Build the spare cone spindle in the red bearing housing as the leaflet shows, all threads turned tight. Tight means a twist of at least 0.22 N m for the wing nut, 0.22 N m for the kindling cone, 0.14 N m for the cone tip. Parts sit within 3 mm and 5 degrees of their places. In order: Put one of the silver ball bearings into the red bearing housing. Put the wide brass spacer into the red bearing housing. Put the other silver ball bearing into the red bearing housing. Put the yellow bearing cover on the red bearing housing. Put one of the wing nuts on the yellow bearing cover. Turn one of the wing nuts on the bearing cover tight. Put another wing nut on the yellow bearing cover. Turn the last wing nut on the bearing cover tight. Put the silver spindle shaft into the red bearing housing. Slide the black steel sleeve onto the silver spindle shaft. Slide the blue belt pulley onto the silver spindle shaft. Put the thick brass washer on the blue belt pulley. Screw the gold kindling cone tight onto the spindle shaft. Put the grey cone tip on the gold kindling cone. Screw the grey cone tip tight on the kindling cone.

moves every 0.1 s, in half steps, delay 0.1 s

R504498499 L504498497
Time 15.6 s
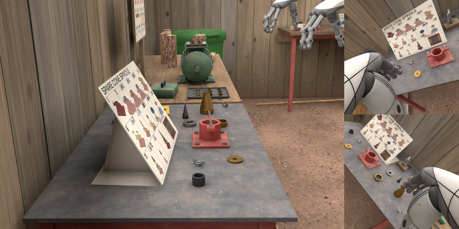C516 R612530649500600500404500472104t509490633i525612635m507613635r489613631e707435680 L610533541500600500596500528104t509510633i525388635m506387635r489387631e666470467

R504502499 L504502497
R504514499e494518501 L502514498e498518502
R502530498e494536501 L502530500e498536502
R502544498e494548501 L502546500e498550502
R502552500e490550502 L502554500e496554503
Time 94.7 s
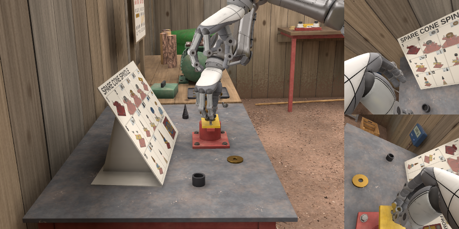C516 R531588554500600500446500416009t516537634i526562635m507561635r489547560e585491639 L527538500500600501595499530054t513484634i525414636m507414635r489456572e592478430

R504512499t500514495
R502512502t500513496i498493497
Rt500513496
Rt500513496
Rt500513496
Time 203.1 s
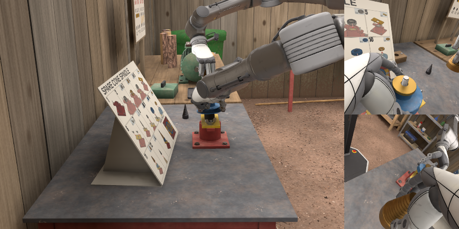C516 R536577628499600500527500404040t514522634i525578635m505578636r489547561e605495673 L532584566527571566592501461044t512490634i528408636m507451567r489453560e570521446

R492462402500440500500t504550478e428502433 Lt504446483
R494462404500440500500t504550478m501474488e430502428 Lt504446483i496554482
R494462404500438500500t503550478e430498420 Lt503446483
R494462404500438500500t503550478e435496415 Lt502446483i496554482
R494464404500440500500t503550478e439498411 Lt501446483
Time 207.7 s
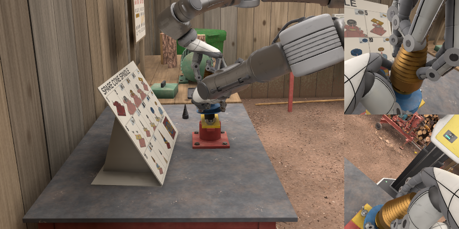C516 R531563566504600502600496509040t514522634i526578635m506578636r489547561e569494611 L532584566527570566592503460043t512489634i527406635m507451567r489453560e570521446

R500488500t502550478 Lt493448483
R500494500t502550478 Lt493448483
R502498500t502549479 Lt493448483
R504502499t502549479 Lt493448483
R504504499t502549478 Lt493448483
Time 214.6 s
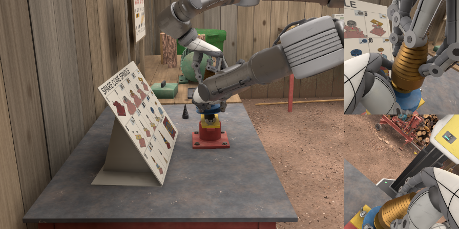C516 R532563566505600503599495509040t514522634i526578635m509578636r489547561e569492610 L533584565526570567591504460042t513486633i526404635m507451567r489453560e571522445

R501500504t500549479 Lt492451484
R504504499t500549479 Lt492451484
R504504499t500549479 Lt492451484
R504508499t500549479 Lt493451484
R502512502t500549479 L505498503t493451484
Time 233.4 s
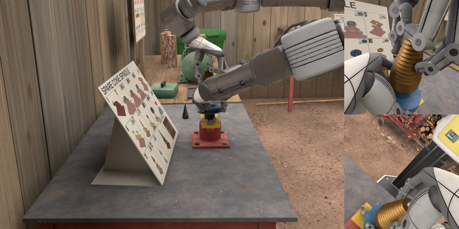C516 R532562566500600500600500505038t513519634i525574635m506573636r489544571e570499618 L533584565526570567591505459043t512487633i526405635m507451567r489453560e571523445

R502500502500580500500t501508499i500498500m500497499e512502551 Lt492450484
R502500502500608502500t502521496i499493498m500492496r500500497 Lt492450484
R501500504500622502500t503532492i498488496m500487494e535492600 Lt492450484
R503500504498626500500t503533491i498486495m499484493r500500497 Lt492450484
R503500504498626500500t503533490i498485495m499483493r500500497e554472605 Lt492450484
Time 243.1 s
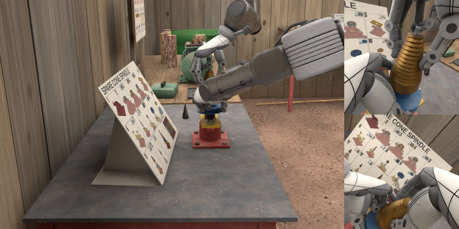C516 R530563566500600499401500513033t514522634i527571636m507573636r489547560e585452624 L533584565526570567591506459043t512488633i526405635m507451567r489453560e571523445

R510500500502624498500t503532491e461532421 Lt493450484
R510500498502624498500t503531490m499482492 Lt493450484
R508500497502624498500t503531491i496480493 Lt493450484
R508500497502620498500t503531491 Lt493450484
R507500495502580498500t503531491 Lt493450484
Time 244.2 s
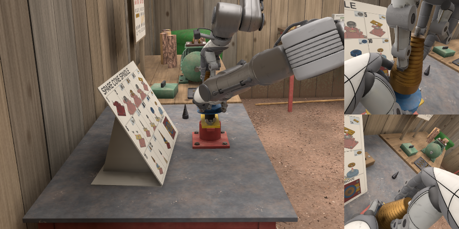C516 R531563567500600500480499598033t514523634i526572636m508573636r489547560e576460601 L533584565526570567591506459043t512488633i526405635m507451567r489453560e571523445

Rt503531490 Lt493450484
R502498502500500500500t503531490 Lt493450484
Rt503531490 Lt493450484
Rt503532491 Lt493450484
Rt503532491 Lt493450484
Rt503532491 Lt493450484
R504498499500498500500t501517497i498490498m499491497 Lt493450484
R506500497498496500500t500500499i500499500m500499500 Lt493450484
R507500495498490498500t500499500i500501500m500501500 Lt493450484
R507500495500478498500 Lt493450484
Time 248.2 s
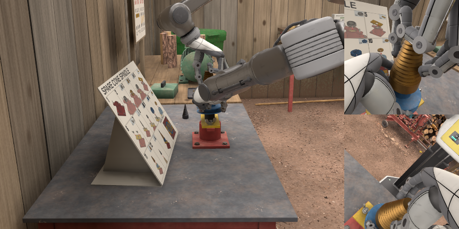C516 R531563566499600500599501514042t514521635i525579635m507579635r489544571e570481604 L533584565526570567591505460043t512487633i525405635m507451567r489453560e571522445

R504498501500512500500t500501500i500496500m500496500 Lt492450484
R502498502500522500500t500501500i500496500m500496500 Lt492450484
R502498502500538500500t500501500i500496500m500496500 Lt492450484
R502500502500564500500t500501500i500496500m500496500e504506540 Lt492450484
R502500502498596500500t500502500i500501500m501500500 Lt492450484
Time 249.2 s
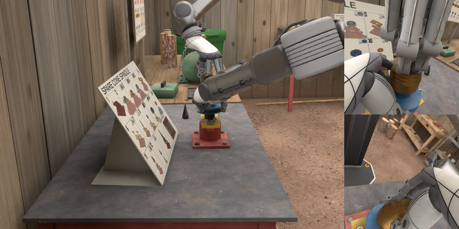C516 R532563566500600501555501417035t514522634i526572635m507573635r489544569e577475629 L533584565526570567591505460043t512487633i525405635m507451567r489453560e571522445

R505498503498626500500t503531491r500500497 Lt492450484
R505498503498624500500t503531491m499482493r500500497 Lt492450484
R504498501498626500500t503531491r500501497 Lt492450484
R506498499500626500500t503531491r500501497 Lt492450484
R506498497500624500500t502531491r500501497e501414407 Lt492450484
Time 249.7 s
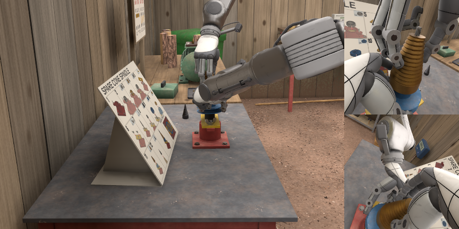C516 R531563566501600500451501413034t514522634i526572635m506574635r489544564e588461641 L533584565526570567591505459043t512487633i525405635m507451567r489453560e571523445

R504496497500626502500t502530491e492440404 Lt492450484
R504496499502626502500t502530491r500501498e482480426 Lt493450484
R507498503504624499500t502530491e468522451 Lt493450484
R509498503504624497500t502530491r500502499e457550460 Lt493450484
R509498503504624497500t502530491e459542436 Lt493450484
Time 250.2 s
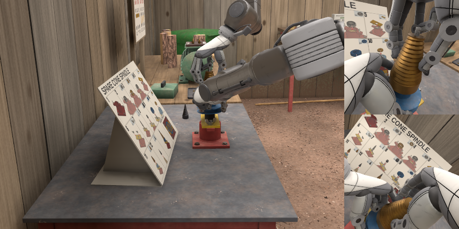C516 R531563566500600498400500504033t514523634i526572635m506574636r489546561e585451624 L533584565526570567591505459043t512487633i526405635m507451567r489453560e571523445

R508498501502626498500t502529492e464524405 Lt493450484
R510498498502624500500t502529492i497484495e472514393 Lt493450484
R508498497502624500500t501529492m500481492 Lt493450484
R510498496502598498500t501529492 Lt493450484
R510498496502552498500t501529492 Lt493450484
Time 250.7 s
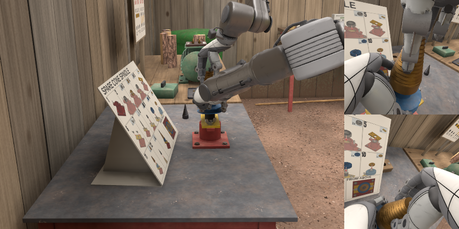C516 R531563567499600499457500590033t514523634i526572636m506574636r489547560e578457605 L533584565526570567591506459043t512488633i526405635m507451567r489453560e571523445

R508498497500516498500t501529492 Lt493450484
Rt501529492 Lt493449484
Rt501529492 Lt493450484
R502498502500500500500t501529491 Lt493450484
Rt501529491 Lt493450484
Rt501529491 Lt493450484
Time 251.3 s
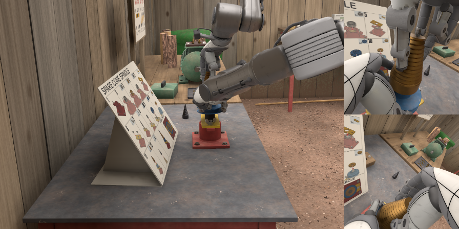C516 R531563567499600500480500598033t514523634i526572636m506574636r489547560e577460601 L533584565526570567591506459043t512488633i526405635m507451567r489453560e571523445

Rt501529491 Lt493450484
R502498502500500500500t501529491 Lt493450484
Rt501529491 Lt493450484
Rt501530491 Lt493450484
Rt501530491 Lt493450484
Rt501530491 Lt493450484
R502498502t500530491 Lt493450484
Rt500530491 Lt493450484
Rt500530491 Lt493450484
Rt500530491 Lt493450484
R504498501t500518496i499491497m500489496 Lt493450484
R508498499500498498500t500503500i500498500m500498500 Lt493450484
R510500496500492498500t500499500i500501500m500501500 Lt493450484
R508500497500480498500 Lt493450484
R506500497500458500500t500499500i499500500m500500499 Lt493450484
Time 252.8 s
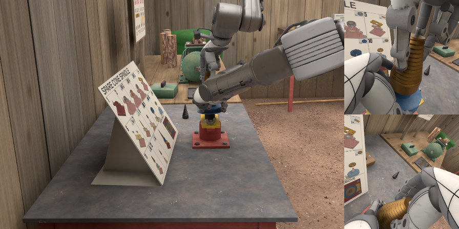C516 R531563566500600500477500597037t514522634i527575636m506575636r489547560e577459601 L533584565526570567591505459043t512488633i526405635m507451567r489453560e571523445

R504500499500426500500t500498500m500500499 Lt493450484
R502500500498398500500t499496500i499501500m500504500e515484568 Lt493450484
R502498500498384500500t500498500i499503499m500506500r500498504 Lt493450484
R504498499498382500500t500501500i499503499r500499505 Lt493450484
R504500501498382500500i499503499m501501500r500499506e528512611 Lt493450484
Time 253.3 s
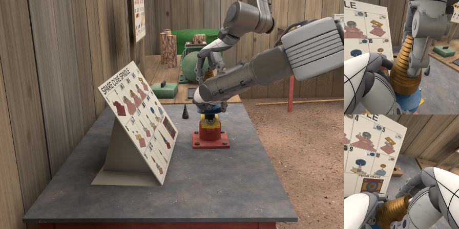C516 R531563566500600500422500563043t513519634i526578636m506579636r489547561e580456613 L533584565526570567591505460043t512487633i526405635m507451567r489453560e571523445

R502500502498382498500i500501499r500499506e531534625 Lt493450484
R502498502498382500500t500501500r500499505 Lt493450484
R501498504498382500500i501499500r500498504 Lt493450484
R500498502498382500500m500498499 Lt493450484
R502498500498382500500 Lt493450484
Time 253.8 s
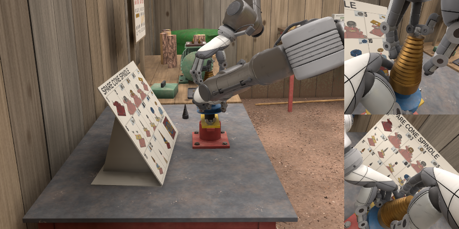C516 R532564566501600501406501465043t514521634i525581635m507581636r489544570e587461640 L533584565526570567591505460043t512488633i526405635m507451567r489453560e571523445

R500498500496384501500m500498499 Lt493450484
R500496500496384499500i500499500e476474429 Lt493450484
R498494498498384498500e465506433 Lt492450484
R500498502502382498500e456550456 Lt492450484
R500500502500382498500t500501500e451584474 Lt492450484
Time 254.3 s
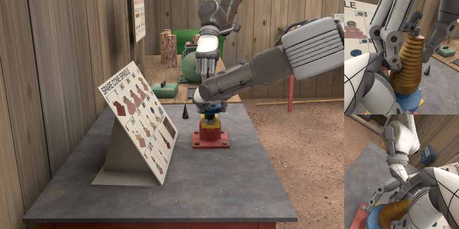C516 R532563566499600500481500402042t514521634i526580635m507579635r489543571e586456633 L533584565526570567591505460043t512487633i526405635m507451567r489453560e571523445

R501500504500382498500e449604476 Lt492450484
R501500504502384500500t500503500m500501501e449602458 Lt492450484
R500500502502384500500m500501500e451590433 Lt492450484
R500500498502384498500 Lt492450484
R499498496502384498500 Lt492450484
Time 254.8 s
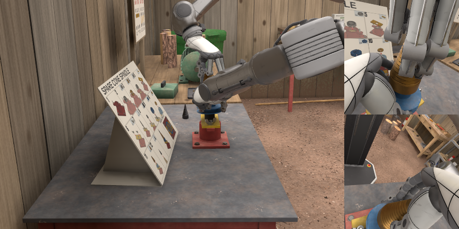C516 R532563567498600500574501433043t514521634i526579635m507580635r489543571e575477624 L533584565526570567591505460043t512488633i525405635m507451567r489453560e571522445

R501498496502384500500t501503499 Lt492450484
R503498495502400500500 Lt493450484
R504498497502440500500t501504499 Lt492450484
R502496498 Lt492450484
Lt492450484
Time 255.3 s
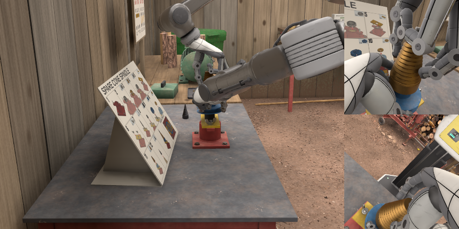C516 R532564566499600499599501514043t514520634i526579635m507580635r489543571e570481605 L533584565526569567591505460043t512487633i526405635m507451567r489453560e571522445

Rt501505500 Lt492450484
Rt500501500i500498500m500498500 Lt492450484
R504498499500502500500t500499500i500496500m500496500 Lt492450484
R504498499500506500500m500496500 Lt492450484
R502500502500510500500i500496500m500496500 Lt492450484
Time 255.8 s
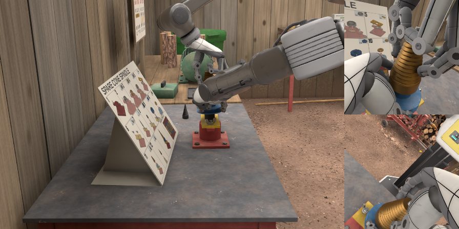C516 R532563566499600500599501513041t514520634i526577635m507577635r489543571e570481605 L533584565526570567591505460043t512487633i526405635m507451567r489453560e571522445

R502500502500520500500i500496500m500496500 Lt492450484
R502498502500536500500i500496500m500496500 Lt492450484
R502498502500556500500i500501500m500496500 Lt492450484
R502500502500582500500m500496500 Lt492450484
R502500502498600500500t501512499i499495499m500496499 Lt492450484
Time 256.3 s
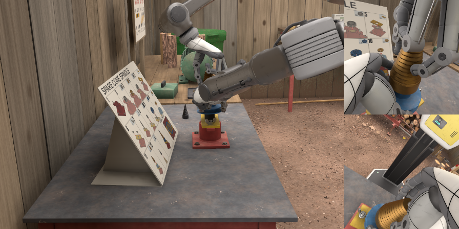C516 R532563566500600501598501481038t513519634i526574635m507573635r489543571e571482610 L533584565526570567591505460043t512487633i526405635m507451567r489453560e571523445

R501498504498610500500t502525495i498488497m499490496r500500497e527484593 Lt492450484
R503498504498612500500t504537489i498482495m499484493 Lt492450484
R502498502498612500500t503536489r500500497 Lt492450484
R502498502498612500500t504536488i498483495m500481492r500500497 Lt492450484
R505498503498612500500t503536488r500500497 Lt492450484
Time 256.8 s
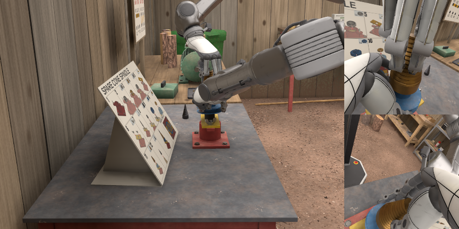C516 R531564566500600501541501409034t514522634i526571635m507573635r489543568e578477632 L533584565526570567591505460043t512487633i526405635m507451567r489453560e571523445

R507498503498612500500t503536489r500500497 Lt493450484
R506498501500612500500t503535489r500501497 Lt493450484
R506500501500610500500t503535488r500501497 Lt493450484
R508500499500612500500t503535488m498480491r500501497 Lt493450484
R508498497500610500500t503535488r500501498 Lt493450484
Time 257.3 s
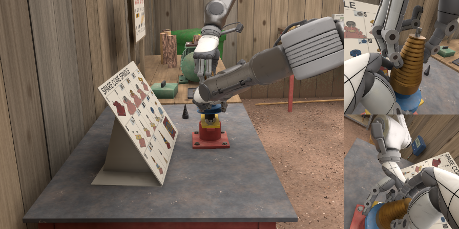C516 R531564566501600500447500415034t514523634i527572635m508573636r489544563e587463642 L533584565526570567591505459043t512488633i526405635m507451567r489453560e571523445

R508498497500610500500t503535489r500501498e495422397 Lt493450484
R506498497502608502500t503535489i497482494r500501499e489454409 Lt493450484
R506498501504600499500t503534489r500502499e485484436 Lt493450484
R509498503504590499500t503534489e479510457 Lt493450484
R508498501502586500500t503534489e471532474 Lt493450484
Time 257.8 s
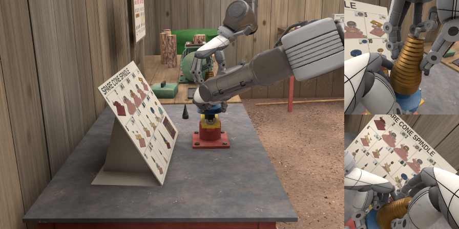C516 R531564566500600499400500498033t514523634i526572635m506573636r489547560e586449622 L533584565525569567591506459043t512488633i526405635m507451567r489453560e571523445

R508500501502576500500t503534489e469544485 Lt493450484
R510500498502556498500t502534489e476538490 Lt493450484
R510500498502538498500t502534489e480534491 Lt493450484
R508500499502530500500t502533489m500479491 Lt492450484
R508500499500528500500t502533490 Lt492450484
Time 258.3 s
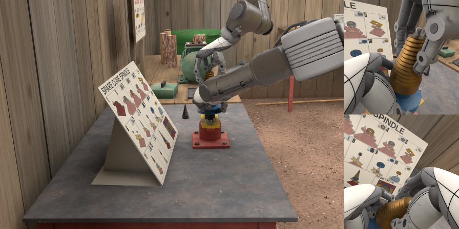C516 R531564567500600500410500544033t514524634i527573635m506574636r489547560e581456620 L533584565525570567591506459043t512488633i526405635m507451567r489453560e571523445

R508500497500528498500t502533489i496480494 Lt492450484
R506500497500536498500t502533489 Lt492450484
R506500497500556498500t502533489e485506446 Lt492450484
R508500497500566498500t502533489 Lt492450484
R502498500500480500500t502533489 L506498501500500500500t492450484
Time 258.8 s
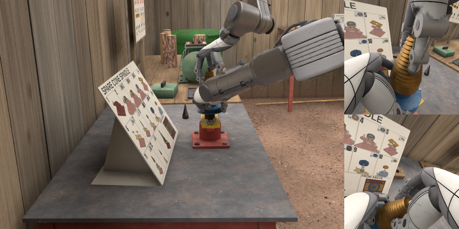C516 R531564567500600500433500575033t514524634i526573636m507574636r489547560e579457611 L533584565525570567591506459043t512488633i526405635m507451567r489453560e571523445

Rt502533489 Lt492450484
Rt502533489 Lt492451484
Rt502533489 Lt493451484
R503498495500500500500t501533489m500479490 Lt492451484
R504498497t501533489 Lt492451484
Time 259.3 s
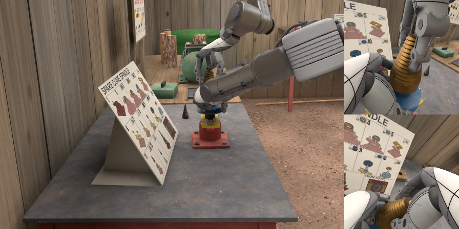C516 R531563567500600500420500560033t514524634i526573636m506574636r489547560e580457616 L533584565525569568591507459043t513487633i526404635m507451567r489453560e571523444

R506498497500510500500t501533489 Lt492451484
R505498495500522498500t501533489 Lt493451484
R505498493500530498500t501533489 Lt493451484
R505498493500532498500t501533489 Lt493451484
R505498495500524500500t501533489e493504471 Lt493451484
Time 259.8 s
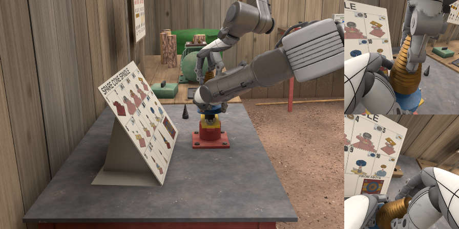C516 R531564566500600500431500572033t514524634i526573636m507574636r489547560e579457612 L533584565525569568591507459043t513487633i526404635m507451567r489453560e571523444

Rt501533489 L503496504t492451484
Rt501532489 Lt492451484
Rt501532489 Lt492451484
Rt501532489 Lt492451484
Rt500532489 Lt492451484
R505498495t500532489 Lt492451484
Rt500532490 Lt492451484
R502498502500500500500t500532490 Lt492451484
Rt500532490 Lt492451484
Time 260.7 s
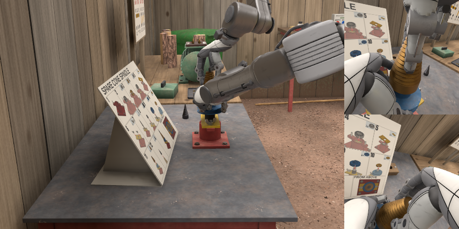C516 R531564566499600500436499577033t514524634i526573636m507574636r489547560e578457609 L533584565525569568591507459043t512487633i526405635m507451567r489453560e572524444

Rt500533489 Lt492451484
Rt500533489 Lt492451484
R502498502500500500500t500533489 Lt492451484
Rt500533489 Lt492451484
Rt500533489 Lt492451484
Rt500533489 Lt492451484
Rt500527492i498484495m499483492 Lt492451484
R504498497500502500500t500510498i499494499m500493498 Lt492451484
R505498493500502498500t500499500i499500500m500501500 Lt492451484
Ri499501500 Lt492451484
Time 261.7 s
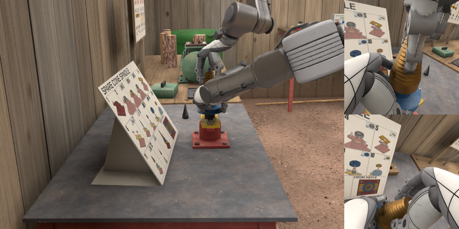C516 R531563566500600500436499577034t514523634i527573636m507574636r489547560e578457610 L533584565525569568591507459043t513487633i526404635m507451567r489453560e572524444

R505498495t500499500 Lt492451484
Rt500499500i500499499m500499499 Lt492451484
Rt500497500i500501499m500501499 Lt492451484
Rt499495500i499506499m500505499r500499503 Lt492451484
Rt499496500i498507499m500506499r500499505 Lt493451484
Rt500499500r500499506 Lt493451484
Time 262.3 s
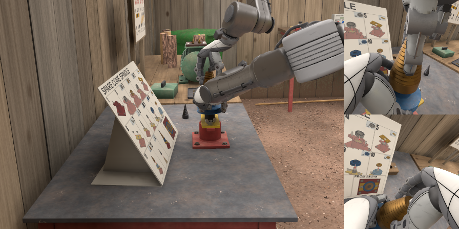C516 R531563566500600500436500577043t514520634i527579635m507580636r489547561e578457609 L533584565525569568591507459043t513487633i526404635m507451567r489453560e571524444

Rt500501500i499502500m500501500r500499506 Lt492451484
Ri500499500m500499500r500499505 Lt492451484
R502492502m500498500r500498504 Lt492451484
R502468502r500498503 Lt492451484
R502438502 Lt492451484
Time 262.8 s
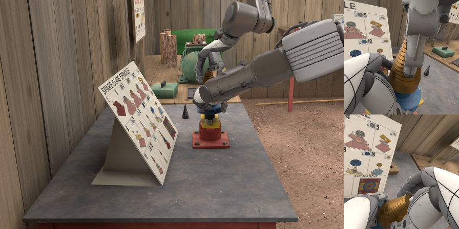C516 R531563566500600500436500577047t513519634i525583635m507583635r489545570e578457609 L533584565525569568591507459043t513487633i525404635m507451567r489453560e571524444

R501404506 Lt492451484
R498386514500494500500e543436529 Lt492451484i496559482
R488408551500472500500e548452571 Lt492451484
R478452589500448500500e548484620 Lt492451484
R473488618500434500500e551516650 Lt492451484
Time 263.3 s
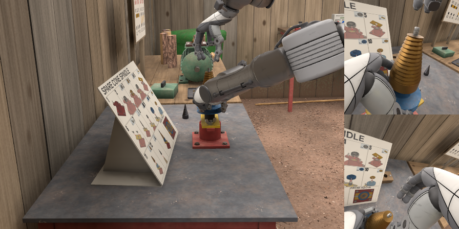C516 R530541572500600500427500568047t513519634i525582635m507582635r489543571e590444624 L533584565525569568591507459042t513486633i526404635m507451567r489453560e571524445

R472498626498430500500e559530652 Lt492451484
R472500624500430500500e568538643 Lt492451484
R473500620500430500500e570550630 Lt492451484
R471502620500430500500e570556616 Lt492451484
R471502620498432500500e562552595 Lt492451484
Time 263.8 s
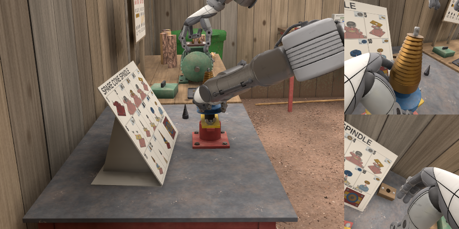C516 R522540599501600501402501521047t513519634i525582635m507582635r489543571e603451653 L533584565525570567591506459043t513486633i526404635m507451567r489453560e571523444

R474500612498438502500e547540565 Lt492451484
R476500599498444502500e530522536 Lt492451484
R480510586500450502500 Lt492451484
R481540572500458502500 Lt492451484
R486578553500468502500 Lt492451484
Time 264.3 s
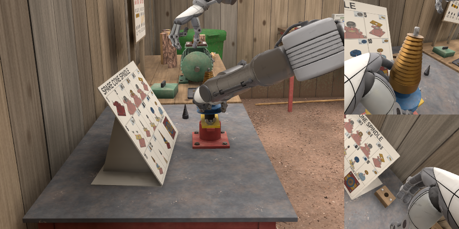C516 R515541626501600500405501468046t513519634i525582635m507582635r489543571e615459669 L533584565525570567591506459043t513486633i526404635m507451567r489453560e571523444

R493612530500482500500e459558499 Lt492451484
R500630510e454560493 Lt492451484
R504636499e457574497 Lt492451484
R506632497502500502500 Lt492451484
R504620497 Lt492451484
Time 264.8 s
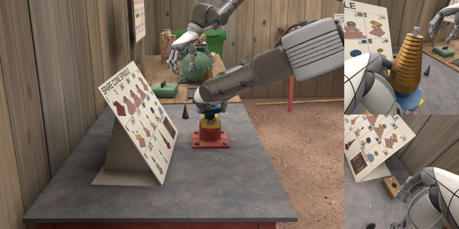C516 R513569633501600500411501454046t513519634i525582635m507582635r489543571e607473670 L533584565525570567591506459043t513486633i526404635m507451567r489453560e571523445

R504602497 Lt492451484
R503578495 Lt492451484
R503550495 Lt492451484
R503524495 Lt492451484
Lt492451484
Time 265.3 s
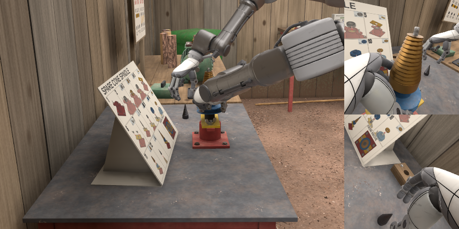C516 R513592633501600500411501454046t513519634i525582635m507582635r489543571e603491671 L533584565525570567591506459043t513487633i526404635m507451567r489453560e571523444

Lt492451484
Lt492451484
Lt492451484
Lt492451484
R503496495 Lt492451484
R503496493 Lt492451484
Lt492451484
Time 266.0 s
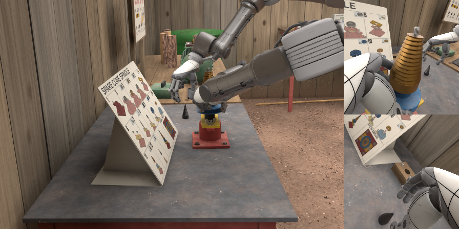C516 R513593633500600500411500454046t513519634i525582635m507582635r489543571e603492671 L533584565525570567591506459042t513486633i526404635m507451567r489453560e571523444

Lt492451484
R502498498 Lt492451484
Ri500501500 Lt492451484
R502506498t501503500i500497500m500496500 Lt492451484
R504520499t501504500i500496500 Lt492451484
R504538499t501504500m500496500 Lt492451484
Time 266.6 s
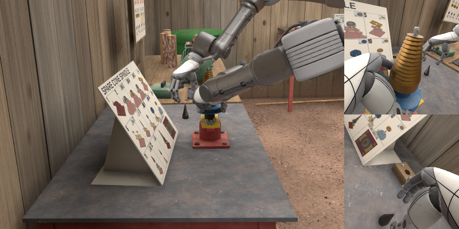C516 R513594633500600500411500454046t514520634i525582635m507581635r489543571e603492671 L533584565525570567591506459042t513486633i526404635m507451567r489453560e571523444

R504552499t499500500i500501500m500499500 Lt492451484
R504556499t500509499i500497500m500495499r500500499 Lt492451484
R504552497t500501500i500500501m500499500r500501500 Lt492451484
R502542500t500504499i500499500m500498499 Lt492451484
R502530498t499497500i500499500m500502500r500500501 Lt492451484
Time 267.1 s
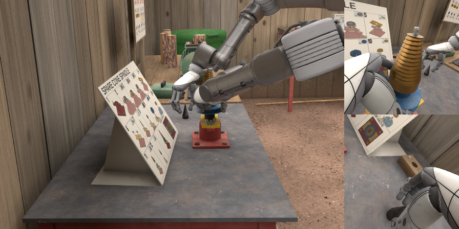C516 R513606633500600500411501454033t515527634i525578635m507575635r489543571e602503671 L533584565525570567591506459043t513486633i526404635m507451567r489453560e571523444

R502516498 Lt492451484
Rm500502501 Lt492451484
Rt500499501 Lt492451484
R504498499 Lt492451484
Rt500499500i500501500 Lt492451484
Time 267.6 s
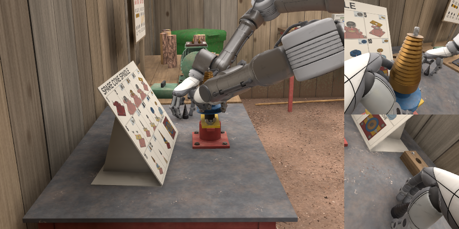C516 R513610633500600500411500454037t514524634i525577635m507578635r489543572e602507670 L533584565525570567591506459042t513486633i526404635m507451567r489453560e571523444

Rt500503500i500497500m500496500 Lt492451484
Rt501505500i500496500m500495500 Lt492451484
Rm500495500 Lt492451484
Rt501504500i500496500m500495500 Lt492451484
Rt501504500i500496500m500495500 Lt492451484
Rt501504500i500496500m500495500 Lt492451484
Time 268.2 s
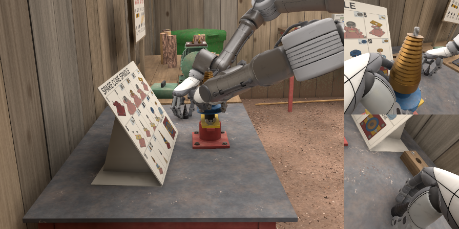C516 R513610633500600500411500454026t515529634i525572635m507571635r489543572e602508671 L533584565525570567591506459042t513486633i526404635m507451567r489453560e571523444

Rt500501500i500496500m500495500 Lt492451484
Rt500498500i500496500m500494500 Lt492451484
Ri500496501m500500499 Lt492451484
Ri500496500m500501499 Lt492451484
Ri500495500 Lt492451484
